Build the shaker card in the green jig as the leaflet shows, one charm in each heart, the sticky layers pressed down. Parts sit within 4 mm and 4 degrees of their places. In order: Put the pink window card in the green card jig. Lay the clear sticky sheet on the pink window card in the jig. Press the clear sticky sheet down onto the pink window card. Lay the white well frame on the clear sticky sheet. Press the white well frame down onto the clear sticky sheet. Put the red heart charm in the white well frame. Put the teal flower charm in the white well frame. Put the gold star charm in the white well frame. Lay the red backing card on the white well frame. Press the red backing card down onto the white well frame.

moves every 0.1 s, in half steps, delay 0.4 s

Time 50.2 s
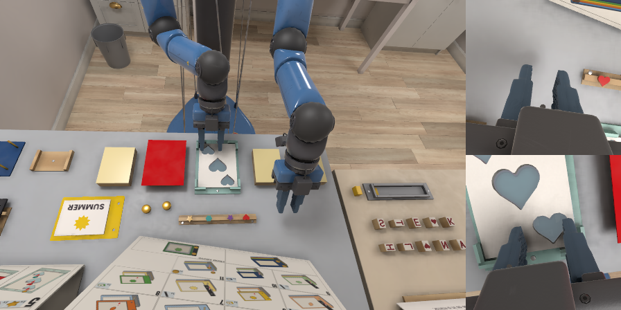C560 R497645335502593462400500495041e456615422 L546634288503589454400500494025e547598393

R491462495 L441508482
R476448494 L422510481
R447460489 L417514480
R416476482 L425520483
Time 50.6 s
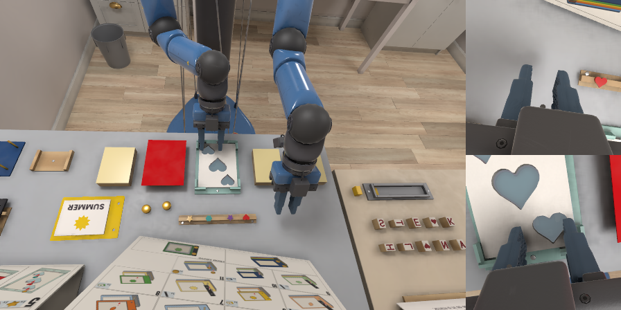C560 R497644335501593463400500495042e456615422 L543635287503589455400500494025e545597392

R403484477 L454528489
R403488477 L482530495
R408488478 L497520501
R413488480
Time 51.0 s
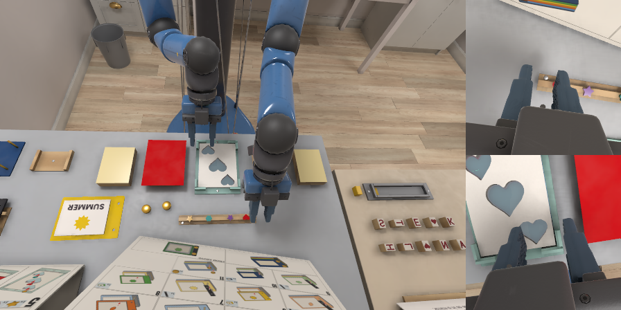C560 R486635332502593462400500495042e454615420 L526638282503589455400500494025e538592387

R431490485
R453494491 L500500500
R478496495
hold
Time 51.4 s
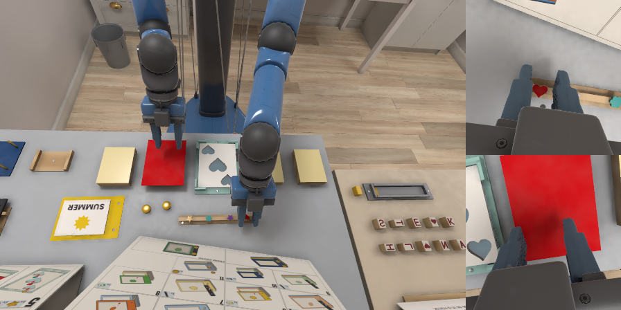C560 R465633327502593463400500495042e448615419 L523642282503589455400500494025e537592387

hold
hold
hold
L499498502
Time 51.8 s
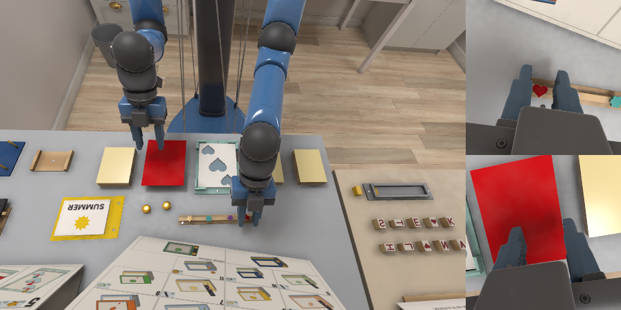C560 R459632326502593463400500495042e446615418 L523642282503589455400500494025e537592387

R499500502 L498496504
L498498504
hold
hold
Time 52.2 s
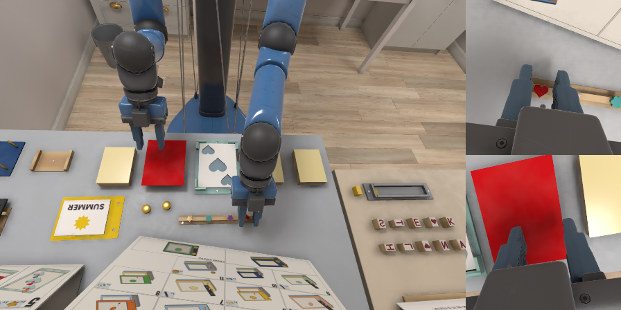C560 R459632326501593462400500495042e446615418 L523642282503589455400500494025e537592387

L502508501
L502514501502502501500
L499514502
L500510500
hold
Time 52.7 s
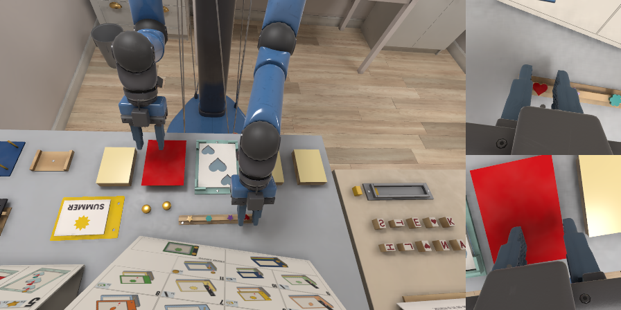C560 R459632326501593462400500495042e446615418 L523642282503589454400500494025e537592388

L500500500
L500500500500500500489
hold
hold
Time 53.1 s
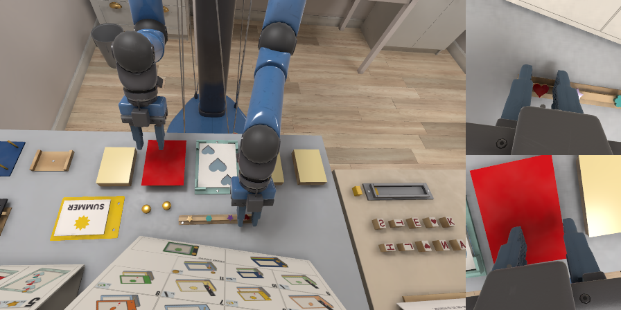C560 R459632326501593462400500495042e446615418 L523645282502589455400500495025e537592387

hold
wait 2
R499498502497500501472 L498490504
R498494504491502504500 L496470507500500500496
R498488508484504512500 L485466528
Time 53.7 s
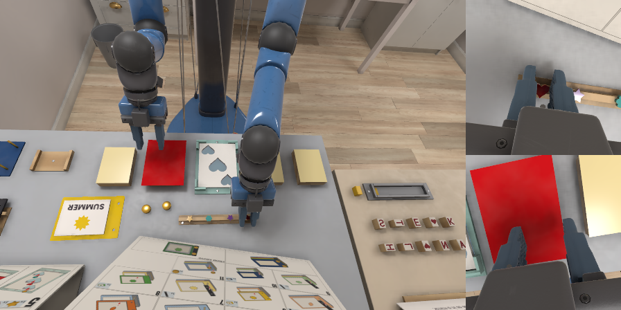C560 R459632326501593462400500495042e446615418 L523645282502589455400500495017e537592387

R498484512477506517500 L466480563
R496482516473506520500 L453494591
R494482520473504522500 L450498598
R496484520472502523500 L448500597
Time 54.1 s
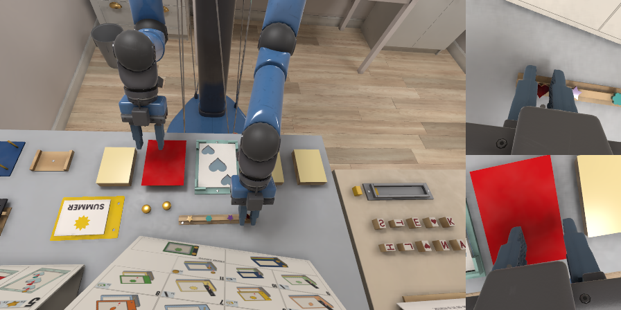C560 R458631326499591458400497496041e446616421 L522641284502589455400500495017e536594390

R498486521473500524500 L449504595
R499488520475498525500 L456506581
R500488521475496525500 L470510556
R502492517482496520500 L484512530
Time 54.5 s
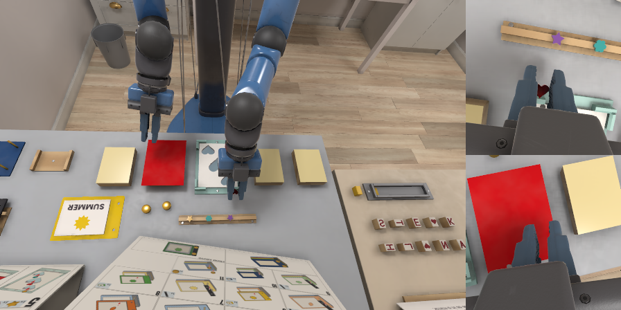C560 R457627330483579441402481502014e445618434 L512639303502589455400500495017e534606406

R500496509493498510500 L494506511
R500500500
hold
hold
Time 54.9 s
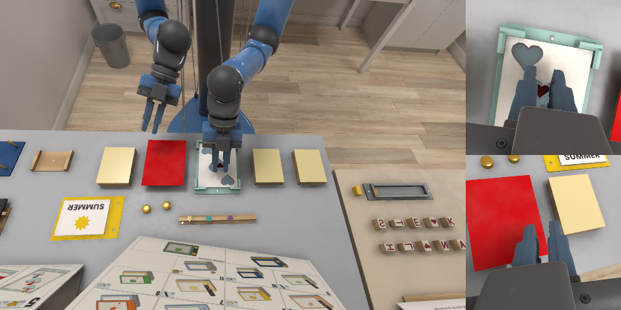C560 R457625335472562427407464505014e442619444 L504641318502589455400500495017e533610415

hold
L499510502
L499520502
L499518502
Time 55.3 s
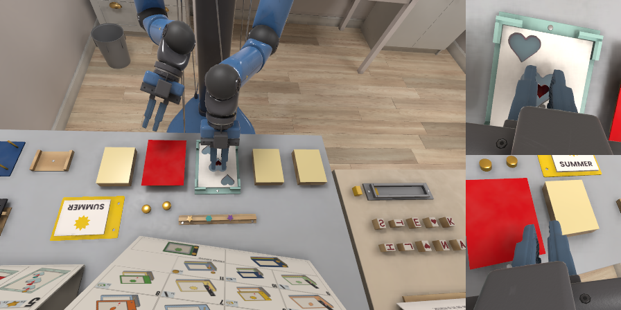C560 R457625335470560426408462506014e442619445 L503642319502589455400500495017e533610415

L500512500500498500510
L500506500500498500504
hold
hold
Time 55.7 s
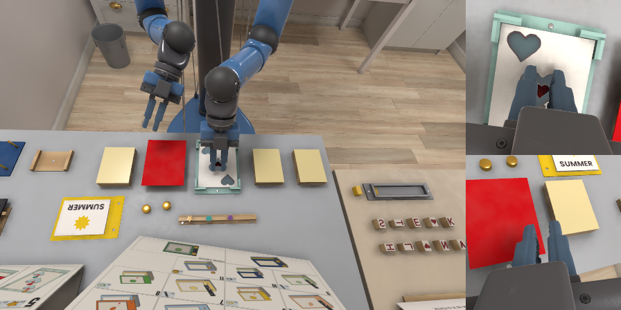C560 R457625335470560426408462506014e442619445 L503644319502589455400500495017e534611416

hold
L500500500
hold
hold
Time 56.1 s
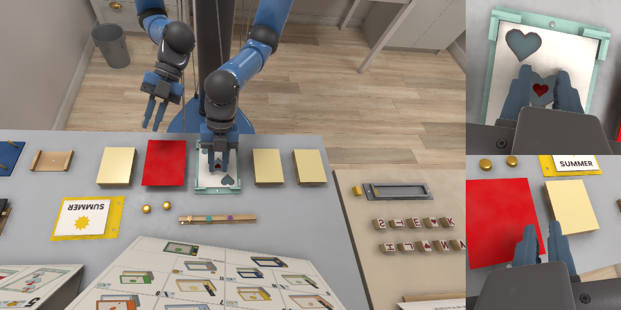C560 R457625335470560426408462506014e442619445 L503646319502589455400500494021e533611416

hold
R501498512491496513500 L500478500
R502496522482490525500 L499462490500500500503
R504494522480488528500 L494468456
R505496521480488528500 L490482422498502499500
R504500518483486527500 L488492400
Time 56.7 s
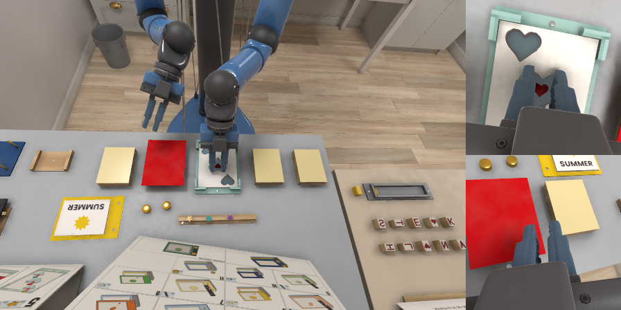C560 R457625336469557424409458506014e441619447 L503644319502589455400500494021e533611416

R505502516485486528500 L488500396
R507502517485484528500 L487500398
R507504517485484528500 L488500405
R507506517487484529500 L493506433497500501500
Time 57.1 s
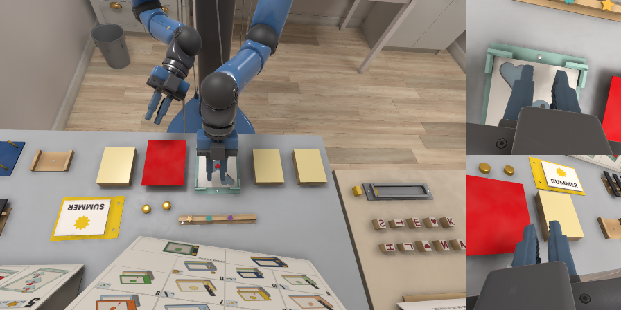C560 R458624341467538414420441505014e434618456 L501639304502589455400500495024e529603403

R509508514489484528500 L496512461
R505506507493490517500 L497510485
hold
hold
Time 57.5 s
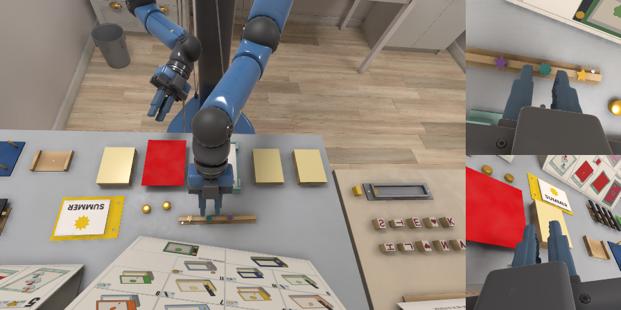C560 R460625345471521407434425503014e428616463 L499640284502589455400500495024e525587386

hold
L500510500500502500500
L501520498
L501518498
L500512500
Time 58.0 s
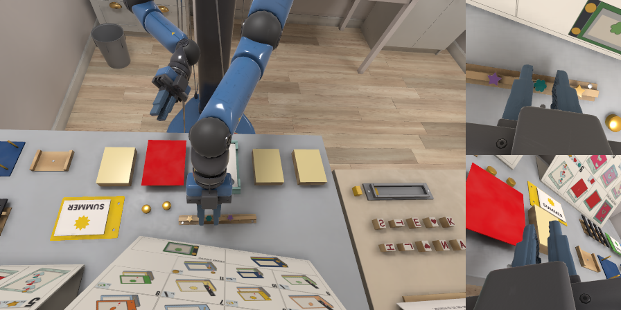C560 R460626345474516405440420503014e426616464 L499641282502589454400500495024e525584384

hold
L500502500
L500500500500500500488
hold
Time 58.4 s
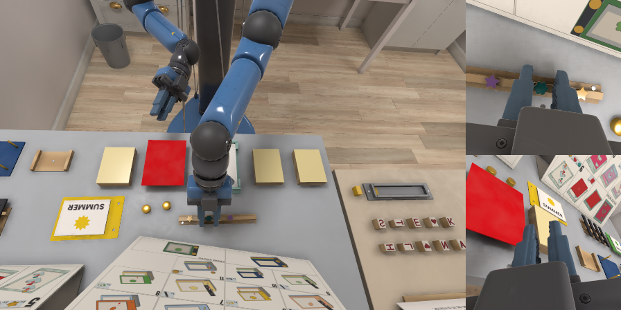C560 R460626345474516405440420503014e426616464 L499645281502589454400500496024e525584383

hold
hold
hold
hold
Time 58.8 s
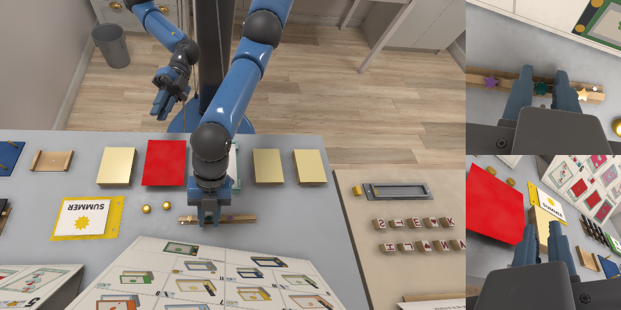C560 R460626346474516405440420503014e426616464 L499645281502589454400500496024e525584383

R501500503499498502500 L500498500
R503504506495492513500 L500482504500500500496
R506510510491486525500 L498466512
R509514509491484529500 L496472546
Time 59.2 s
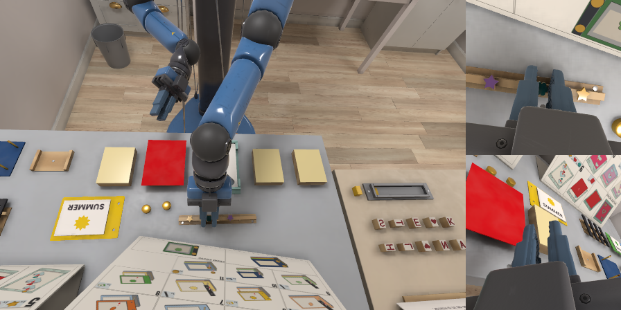C560 R460626345474516405440420503014e426616464 L499645281502589454400500496015e525584383

R509516509491484529500 L496486580
R508520506493484530500 L495496597
R510524503495482531500 L494500604
R509528500496482529500 L493504605
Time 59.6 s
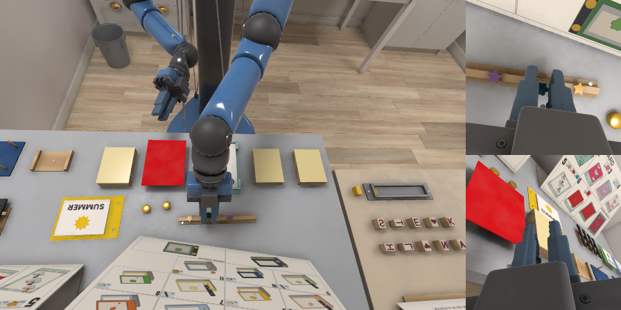C560 R462628347480508402453412502014e424615467 L499640286502589454400500496015e525589388

R508532498497484530500 L494504604
R507536490499486531500 L494502604
R507538488499486531500 L494502599502498501500
R507532488501488523500 L496508575
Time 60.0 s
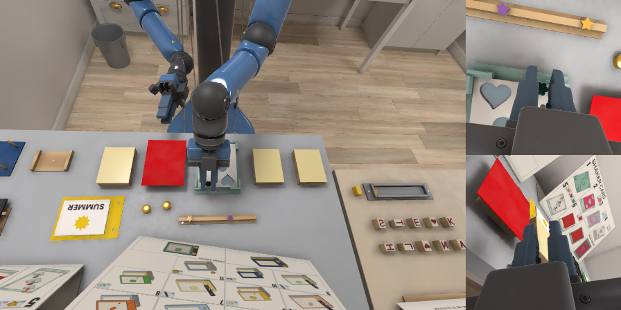C560 R464633348493500400474403502014e424614470 L497640308502589454400500496015e529605406

R503522490503492515500 L498512546
R501512494502496508500 L499510522
hold
hold
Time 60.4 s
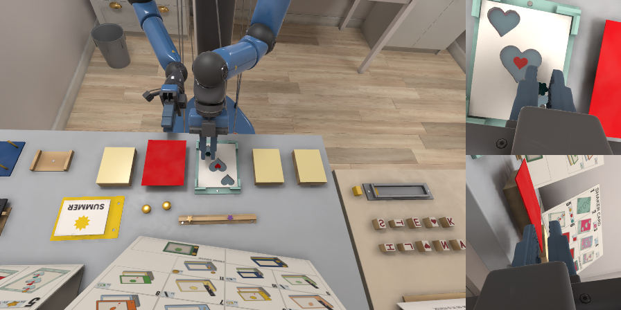C560 R465641345503499400496400501014e428615471 L496640329502589454400499495015e532613422

hold
L499506502499500497500
L501514503
L501514503
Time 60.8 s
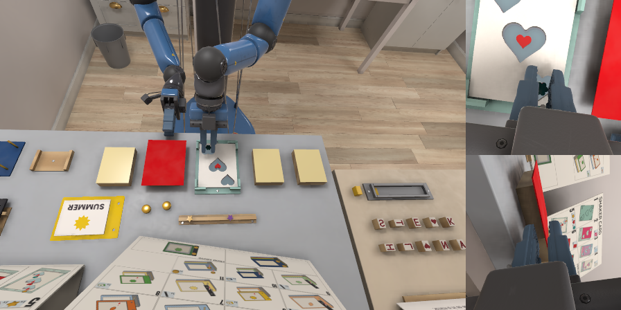C560 R465643344505500400500400500014e429615470 L496642331502589454400499495015e533614424

L500510500500498500510
L500504500500498500504
L500500500
hold
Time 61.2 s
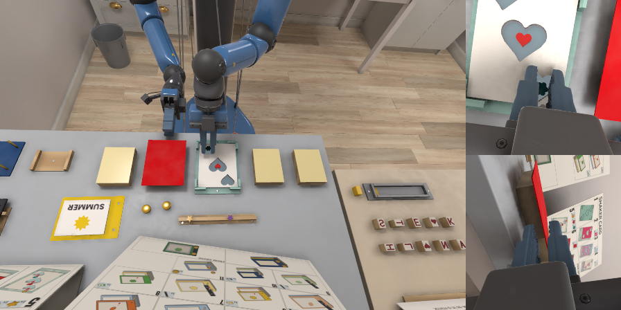C560 R465643345505500400500400500014e429615470 L496644332503589454400501495015e533614425

L500500500
hold
hold
hold
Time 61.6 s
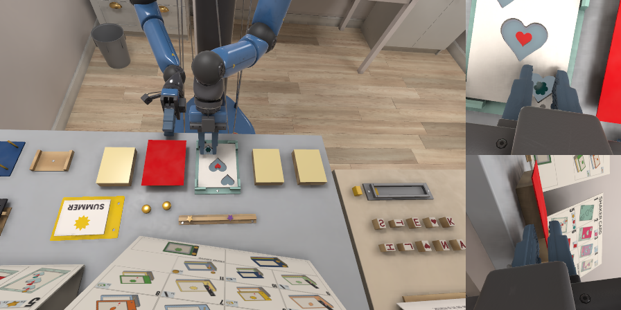C560 R465643345505500400500400500014e429615470 L496644332503589454400501494025e533614425

hold
hold
L498480495
L498464483500500500504
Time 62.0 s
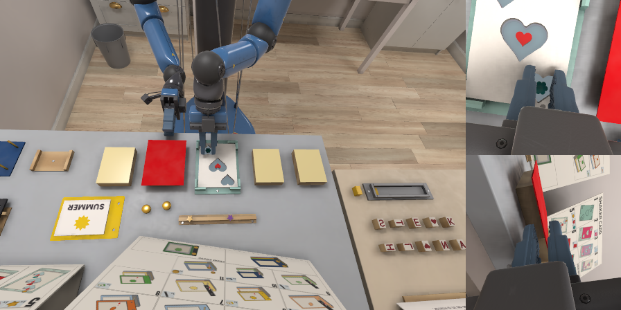C560 R465643345505500400500400500014e429615470 L496645332503589454400501494019e533614425

L492472448
L485490415
L482498397
L482500395
L482500395497502501500
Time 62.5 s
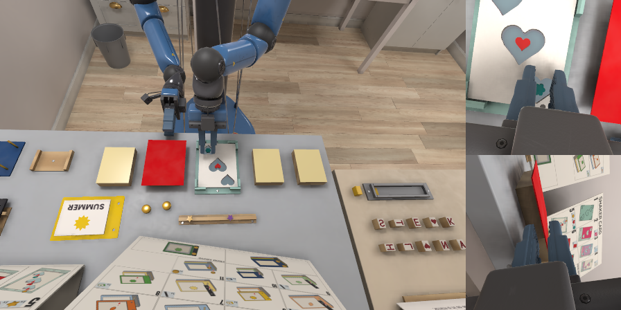C560 R465642345505500400500400500014e429615470 L495640328503589454400501494019e531611419

R500498500499500502500 L481498397
L484498407
L485498415
L487504432
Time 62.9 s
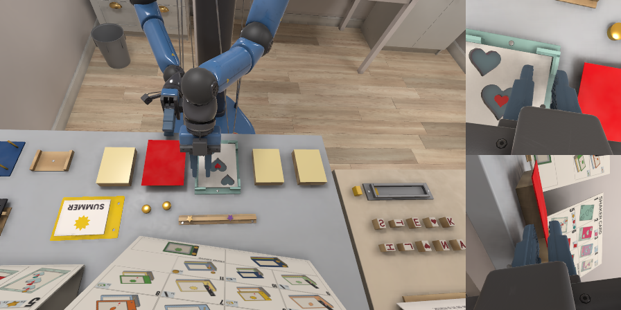C560 R465643344505500400500400500014e429615470 L491640306503589454400501494023e524600401

L492512452
L495514475
L499506490
hold
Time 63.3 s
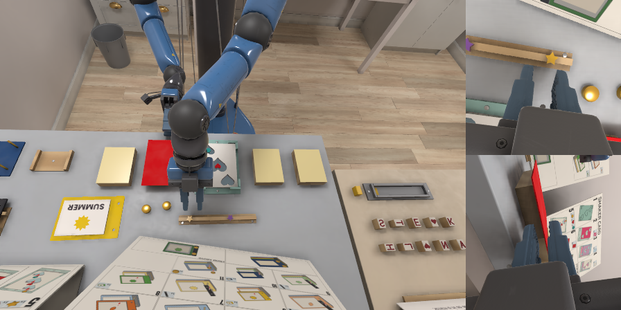C560 R465642344505500400500400500014e429615470 L488640285503588453400501495023e519582384

hold
hold
L498508499
L498514499499498502500
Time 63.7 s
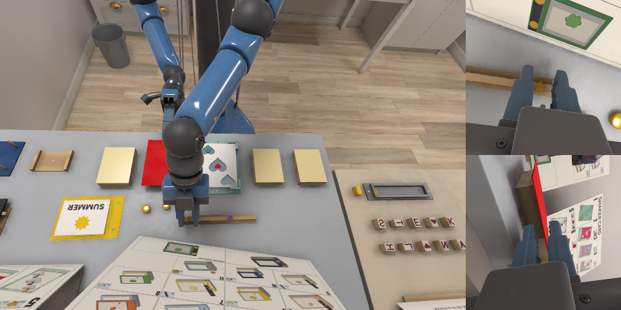C560 R465643344505500400500400500014e429615470 L487642280503588453400501495023e517575380

L499514502
L499512502
hold
L500502500
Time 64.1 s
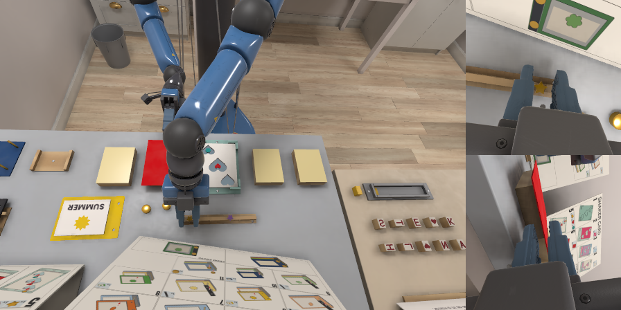C560 R465642344505500400500400500014e429615470 L487643280503588453400500495023e517574379

hold
L500500500500500500489
hold
hold
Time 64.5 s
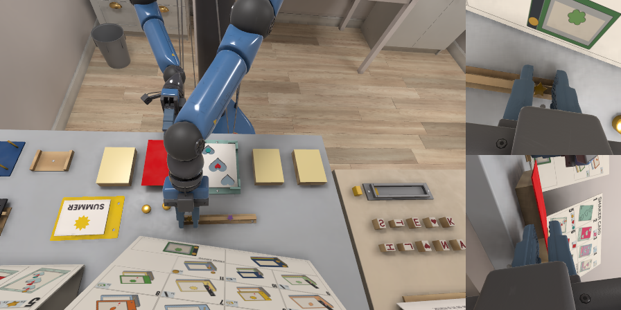C560 R465642344505500400500400500014e429615470 L487645280502588453400500494023e517573379

hold
hold
hold
L502490501
L504472502500500500496
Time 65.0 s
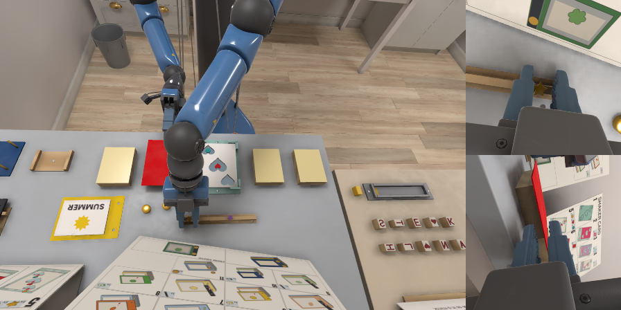C560 R465642344505500400500400500014e429615470 L487645280503588453400500494015e517573379

L511470513
L527480530
L538492543
L546496554
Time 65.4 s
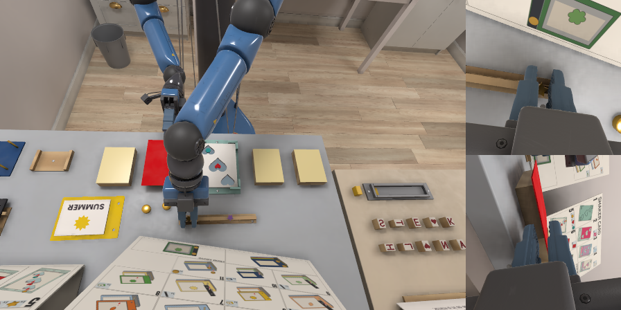C560 R465643344505500400500400500014e429615470 L487643280503588453400500494015e518576380

L556500564
L563502573
L565502574
L554504563501502498500
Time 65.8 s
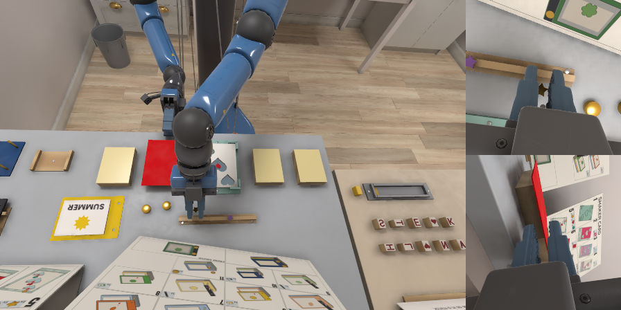C560 R465642344505500400500400500014e429615470 L493639288502588453400500494015e524592391

L538510543
L520512522
L508508506
L502502501
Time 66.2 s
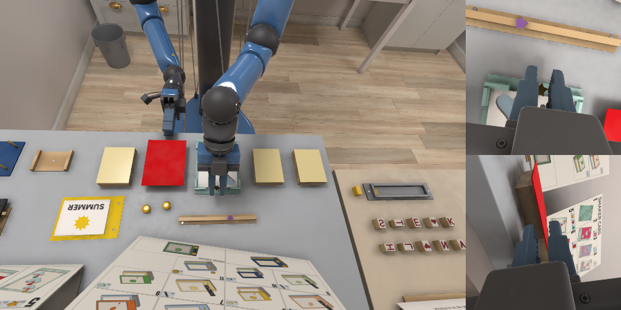C560 R465642344505500400500400500014e429615470 L506640303502588453400500495015e533606406

hold
hold
R502500483501500498500 L501508503502498501500
R502500467 L504516502
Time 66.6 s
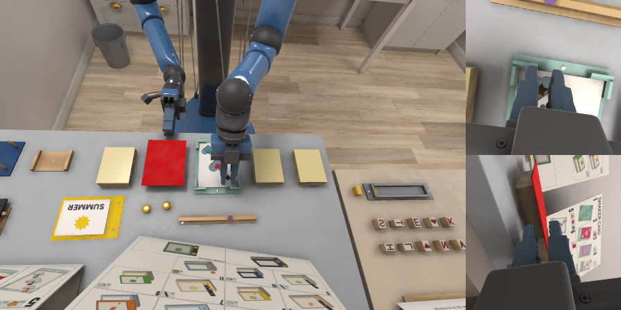C560 R465642344505500400500400500014e429615470 L510641308502588453400500495015e534607409

R502500462 L503516499
R502500467 L500510500
R501500480 L500504500
hold
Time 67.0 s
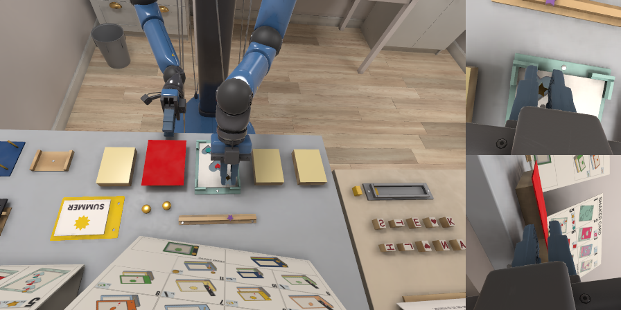C560 R465643342505500400500400500014e431616468 L510642308502589454400500494015e535608409

hold
R499498502500500500486 L499498502500500500510
L500500500500500500504
R500500500 L500500500
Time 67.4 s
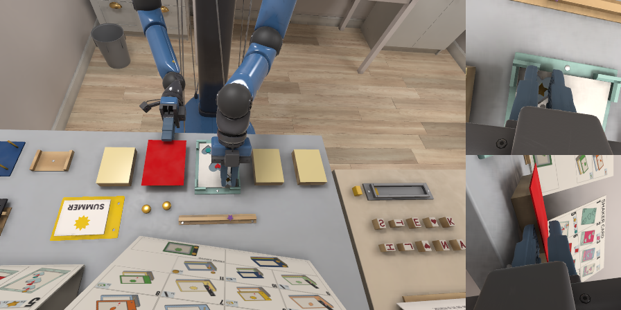C560 R466643336505500400500400500014e433617464 L511645308502589454400500494015e535608409

hold
hold
hold
hold
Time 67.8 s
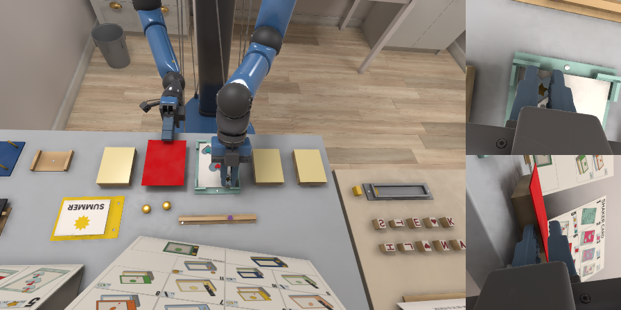C560 R466643336505500400500400500014e433617465 L511644308502589454400500494015e535608409

hold
hold
L500484500
R500496500 L506468501500500500523
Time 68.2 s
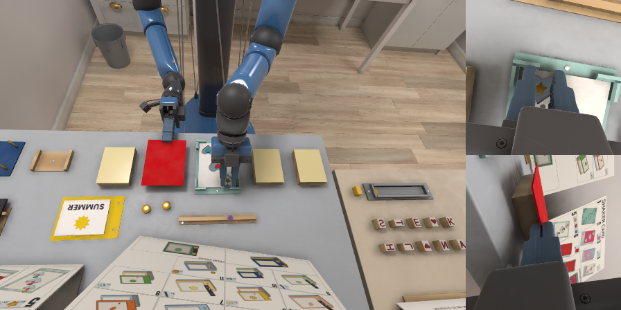C560 R466643336505500400500400500000e433617465 L511644308502589454400500494019e535608410

R500480500 L530460503502500501500
R508464502 L555464507504500500500
R539466503 L570474508506500501500
R572476505 L573486508506500501500
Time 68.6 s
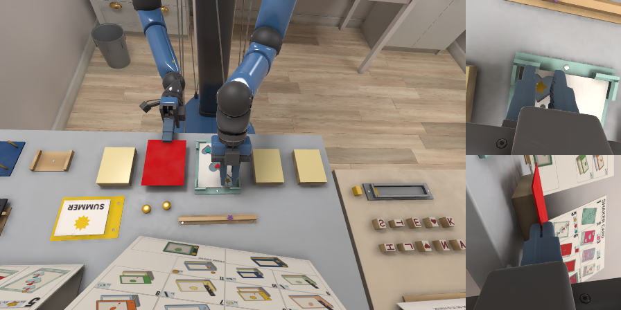C560 R466642336505500400500400500000e433617465 L511641308502589454400500494019e535608409

R591488504 L559492504504500500500
R598496503 L539496503503500499500
R598500503 L519498503
R591500504
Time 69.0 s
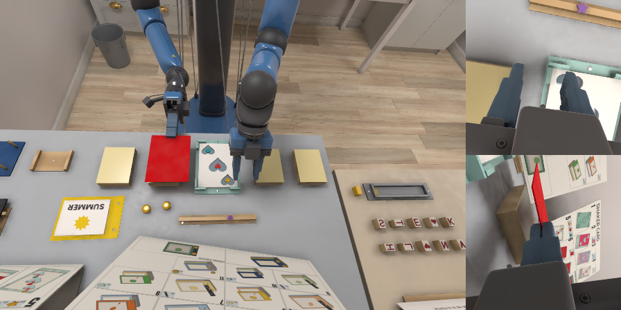C560 R474636337505500400500400500000e431617462 L525635310502590457400499494042e540608409

R571498504
R547498505
R523500503
hold
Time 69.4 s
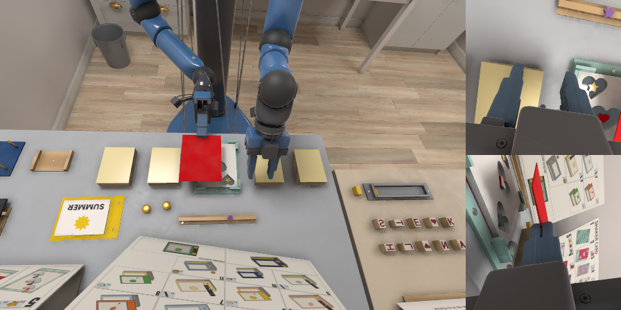C560 R496636338505500400500400500000e436619450 L531634310502591458400499495042e542609409

R498498499
R498498499
hold
hold
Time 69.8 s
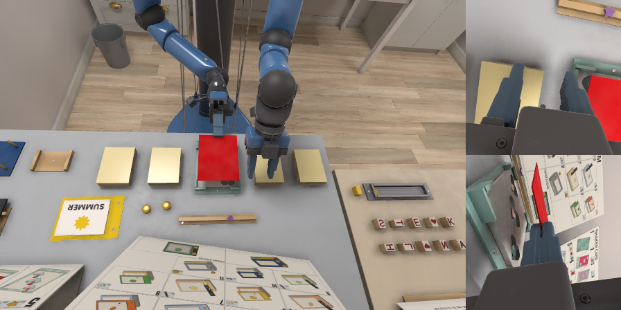C560 R502636339505500400500400500000e439619447 L531635311502591458400499494042e542609409

R501508498506500501500 L481500497
R499516497512500499500 L459500496
R499522497513500500500 L432500495
R498526499513500500500 L411502493
R500522500509498500500 L403504491
